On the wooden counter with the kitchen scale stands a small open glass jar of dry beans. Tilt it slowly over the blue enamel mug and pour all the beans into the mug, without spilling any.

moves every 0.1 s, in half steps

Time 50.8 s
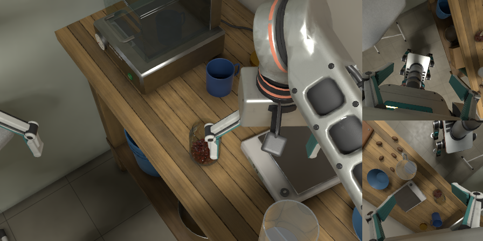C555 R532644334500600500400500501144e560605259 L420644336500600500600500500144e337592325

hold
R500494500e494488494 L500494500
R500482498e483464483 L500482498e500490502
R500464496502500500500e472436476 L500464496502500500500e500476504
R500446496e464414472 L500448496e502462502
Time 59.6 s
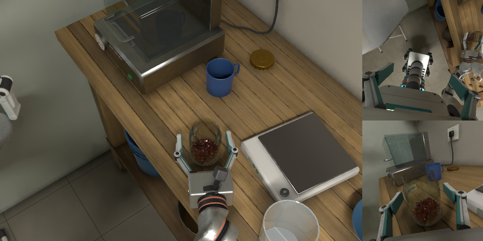C555 R511716385494513599600500506103e505720237 L420617336500600500600500500144e338568327

R500500500500500500460
R500500500500500500460
R500500500500500500490
R500500500500500500490
R500500500500500500490
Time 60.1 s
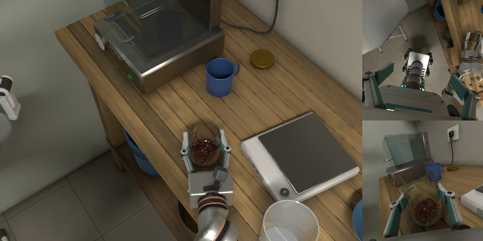C555 R511716385494513599600500506076e505720237 L420617336500600500600500500144e338568327

hold
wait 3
R500484502
R500466506500500502500
R497446520498498506500
R492438535497496514500
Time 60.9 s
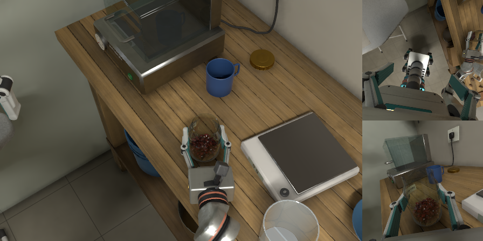C555 R511711387493514599600502506076e505720239 L420617336500600500600500500144e338568327

R489442547494494525500
R488452553490494535500
R490462557489496541500
R490470559487496543500
R488476563485496545500
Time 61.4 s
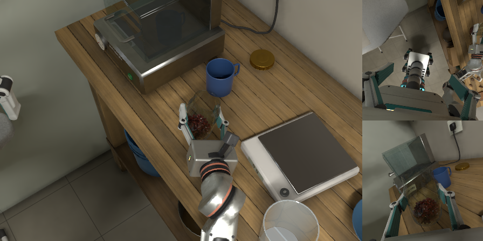C555 R509703397486518597596527509076e504723255 L420617336500600500600500499144e338568327

R487478567485496545500
R487480569483496545500
R487480571483496545500
R487482573483496545500
R487486573483496545500
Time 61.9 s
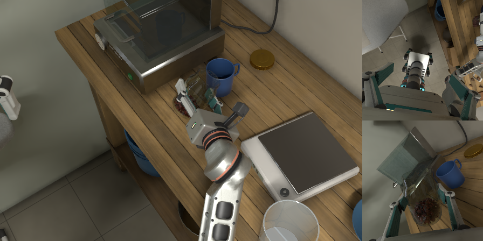C555 R506699412476523594582556507076e504723275 L420617336500600500600500499144e338568327

R487490573483496545500
R489492571483496543500
R491496567483496543500
R492500563483496543500
R494504557483496545500
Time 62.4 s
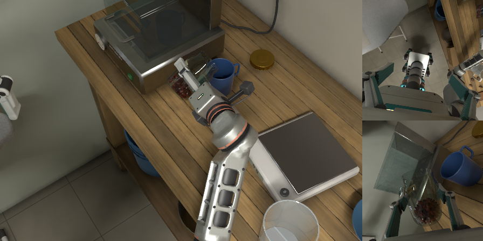C555 R504699426466525591561579501076e504719292 L420617336500600500600500499144e338568327

R497508548483498543500
R499512536485498539500
R502514526486498535500
R503514516488498527500
R505512510491498521500
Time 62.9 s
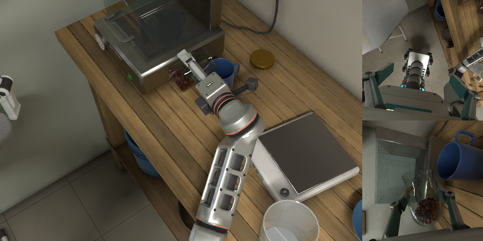C555 R504701432458525587540591493076e503715301 L420617336500600500600500499144e338568327

R502506504495498512500
hold
R500500500
hold
hold
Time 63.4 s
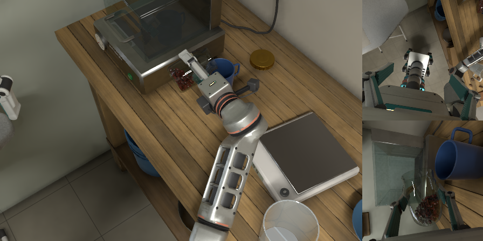C555 R504702432456524587537593492076e504715302 L420617336500600500600500500144e338568327

hold
hold
hold
hold
hold
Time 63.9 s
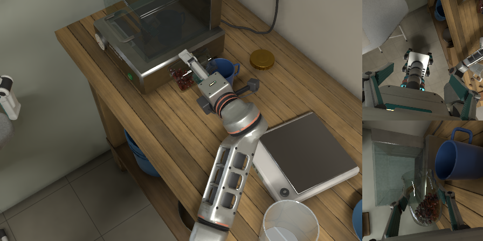C555 R504702432456524587537593492076e504715302 L420617336500600500600500500144e338568327

hold
hold
R502496500495502510500
R504492502491502521500
R506490504488502529500
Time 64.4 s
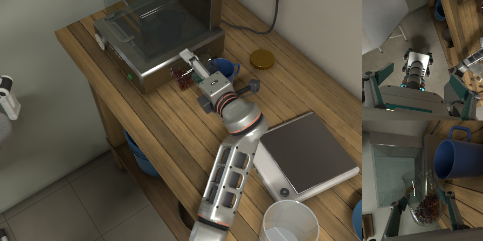C555 R505702433456524586531595489076e503714302 L420617336500600500600500499144e338568327

R506490504488502531500e491492519
R506490504486502531500
R506490504488502531500
R506490504488502529500
R506490504488502529500
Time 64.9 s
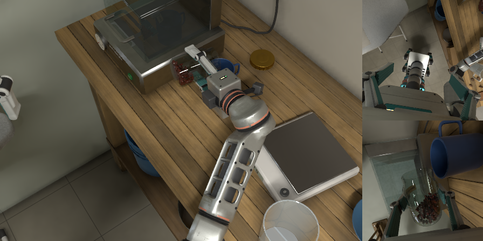C555 R506700433452522585510598481076e503713306 L420617336500600500600500499144e338568327

R506490504488502527500
R508490505490502525500
R506492504492502523500
R506494504491502521500
R506494502491502521500
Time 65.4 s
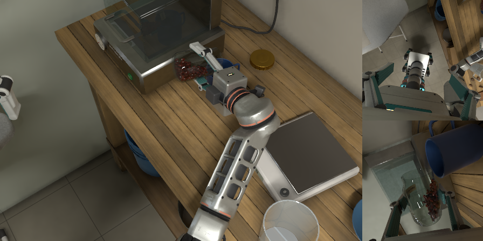C555 R507699434449519584494596474076e502712308 L420617336500600500600500499144e338568327

R506492502493502519500
R506494502493500517500
R506494504493500517500
R506494504493500517500
R506494504495502516500
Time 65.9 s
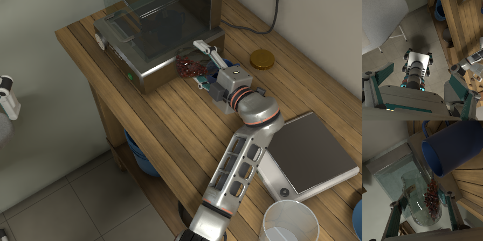C555 R509698435448517583482594470076e503710310 L420617336500600500600500500144e338568327

R506494502495502516500e491496511
R506496502495502516500
R506496502493500517500
R506496504493500515500
R508494503493502517500
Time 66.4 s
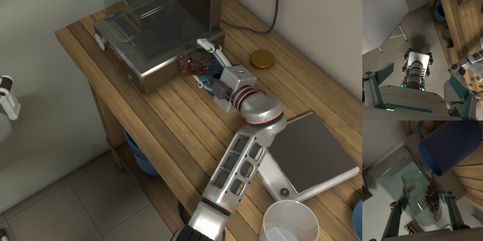C555 R510697435446515583472590466076e502709312 L420617336500600500600500500144e338568327

R506494502493502517500
R506494502493502517500
R506494502495500516500
R506496504495500516500
R506496504495500514500
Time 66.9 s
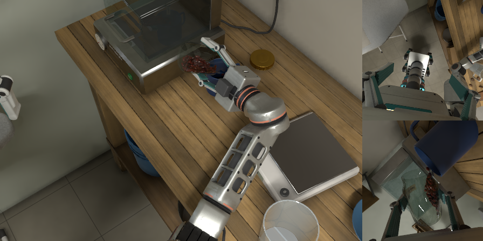C555 R511696436445512583462585463076e502709313 L420617336500600500600500500144e338568327

R506494504495502514500
R506494502493502517500
R506496502493502517500
R506496502493502517500
R508496501495500516500
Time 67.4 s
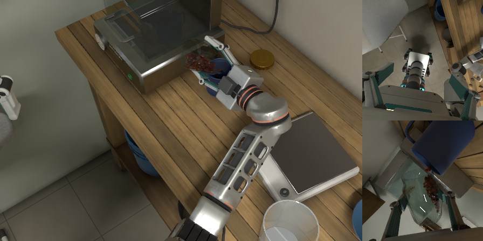C555 R513696437445510583453578460076e502708314 L420617336500600500600500499144e338568327

R508496503495500516500
R508496503495500516500
R506496504495502516500
R506496502493502517500
R506496502493502515500
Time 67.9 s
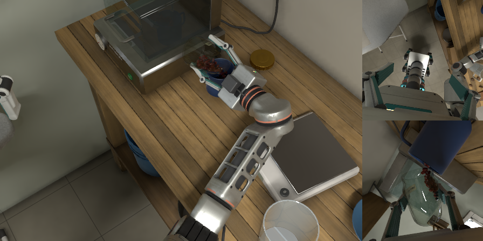C555 R514695437445507583444571457076e502707316 L420617336500600500600500499144e338568327

R508496501495500514500
R508498503495500516500e495492510
R508498503495500516500
R506498504493502517500
R506496504493502517500
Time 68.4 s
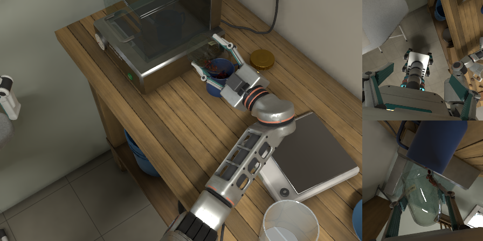C555 R516695438445504583436563455076e501706317 L420617336500600500600500499144e338568327

R508496503493502517500
R508498503495502516500
R510498501495502518500
R508498501495500518500
R508498501493500519500
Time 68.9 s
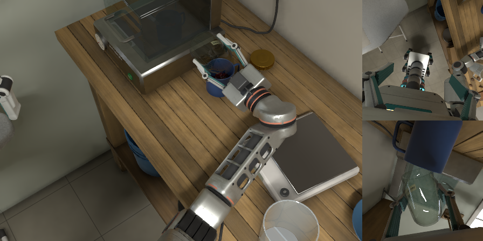C555 R517694438445500584429552453076e501705318 L420617336500600500600500499144e338568327

hold
R504500502
hold
hold
hold
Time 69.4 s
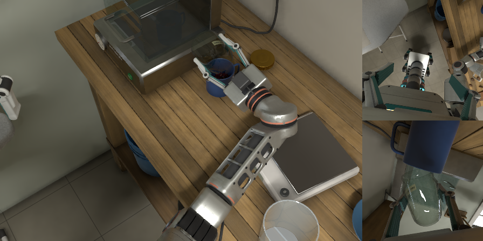C555 R518695439445500584427549452076e501704319 L420617336500600500600500500144e338568327

R494496496504500494500
R485494493507502483500
R475494488510502471500
R467494482513502463500
R464494476515500457500e480524473
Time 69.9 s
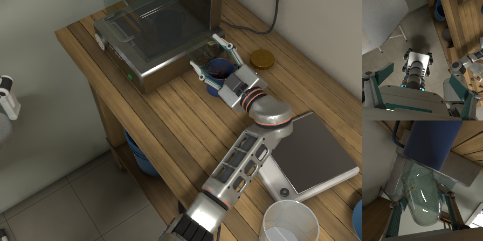C555 R514694437446504584435562456076e499707316 L420617336500600500600500500144e338568327

R466494470517500453500e482524469
R470496468517500453500e493526460
R473496464517500451500e512530449
R477498461517500451500e518530445
R479498459517500451500
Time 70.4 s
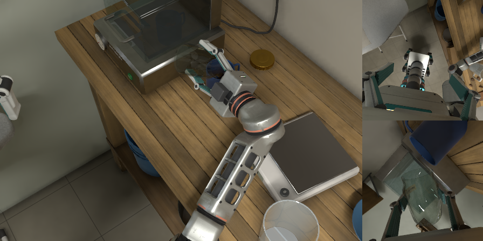C555 R509693430450512586460585465076e498712308 L420617336500600500600500499144e338568327

R481500459517500453500
R483502457515500453500
R489502455515500453500
R491504455515500451500
R493504454517500451500
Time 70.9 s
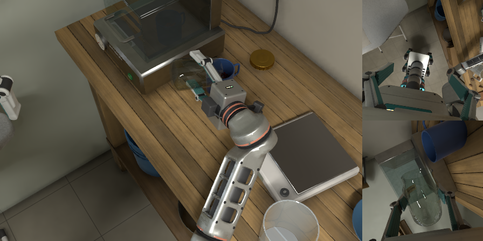C555 R506694421455519587491596474076e501717297 L420617336500600500600500499144e338568327

R495506454517500451500
R497506454517500451500e508518443
R499506452515500451500e508516443
R501508454515500451500
R501508454515500453500
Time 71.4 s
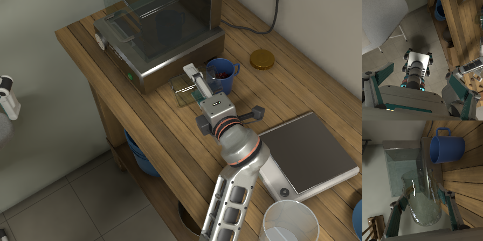C555 R506696412463524590524596485076e503721286 L420617336500600500600500500144e338568327

R503510454515500453500
R505510456515500451500
R505510456515500451500
R505510458515500451500
R505512458515500451500
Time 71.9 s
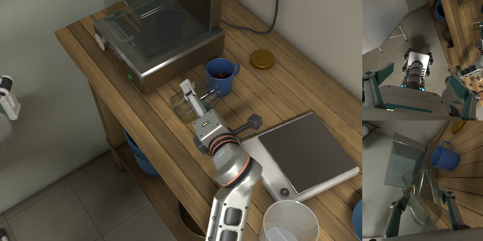C555 R507698403472525593555583494076e505723273 L420617336500600500600500499144e338568327

R505512460517500451500
R507512461517500451500
R507512463515502451500
R507512463515502453500e490502443
R506514466515502453500e482502445
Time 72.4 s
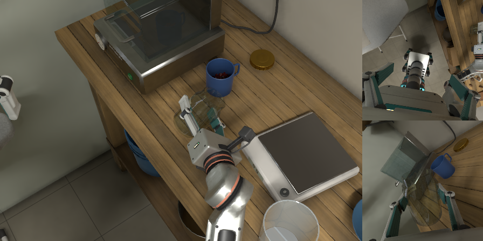C555 R508701396481523595580560501076e506723260 L420617336500600500600500500144e338568327

R506516468515500451500e486500445
R506516470515500451500e496496444
R508516471515500451500e502492444
R508518471515502451500e506490443
R508518473515502451500
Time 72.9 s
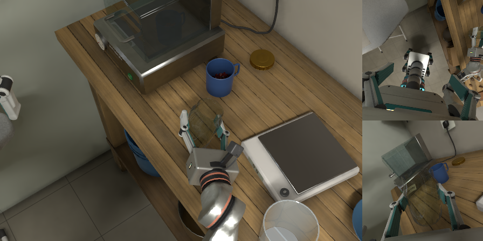C555 R510704390489518598595529505076e505722249 L420617336500600500600500500144e338568327

R506522475515502451500e498492448
R506530475513500455500e487492453
R506540475511500461500e481494455
R505548482506502474500e487492463
R503550488503502486500e496494472
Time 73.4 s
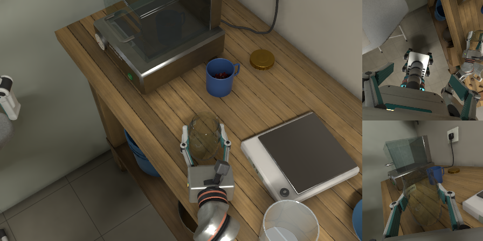C555 R511711386494513599600502506076e504721240 L420617336500600500600500500144e338568327

R502538494e503494484
R502528496e503496490
R500514498e504498496
Re502500498
hold
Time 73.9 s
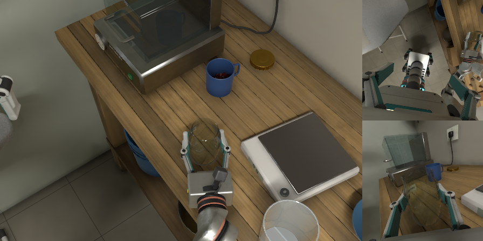C555 R511716385495513599600501505076e504720237 L420617336500600500600500499144e338568327

R500502500
R500502500500500500500
hold
R500502500500500500534
hold
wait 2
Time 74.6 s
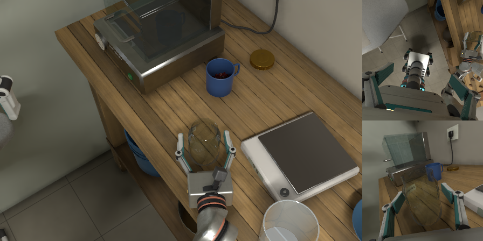C555 R511716385495513599600500505110e504720237 L420617336500600500600500500144e338568327

hold
hold
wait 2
R501496482
R503492460
R505482429
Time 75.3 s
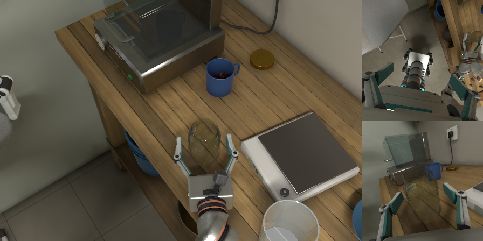C555 R511715381495513599600501505110e504719235 L420617336500600500600500499144e338568327

R506468409
R505450403
R504434412
R501430432
R501436454
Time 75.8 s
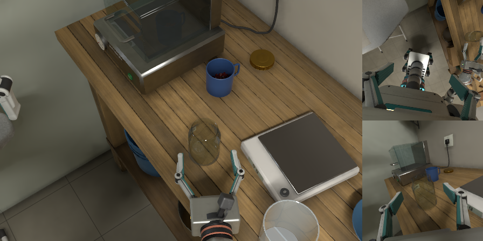C555 R512705365495513599600501505110e505712218 L420617336500600500600500500144e338568327

R500456474
hold
hold
hold
hold
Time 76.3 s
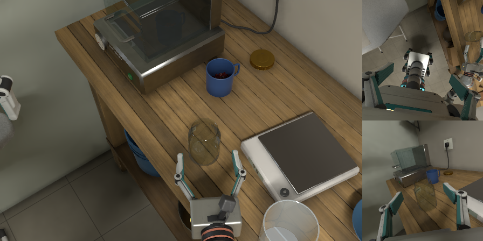C555 R512700362495513599600500505110e504711216 L420617336500600500600500499144e338568327

hold
hold
hold
hold
hold
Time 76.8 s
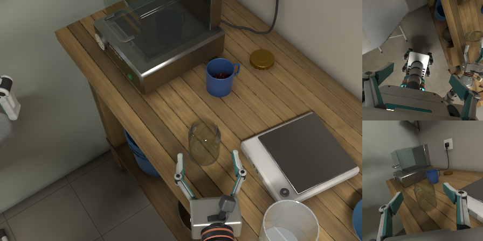C555 R512700362495513599600500505110e504711216 L420617336500600500600500499144e338568327

done
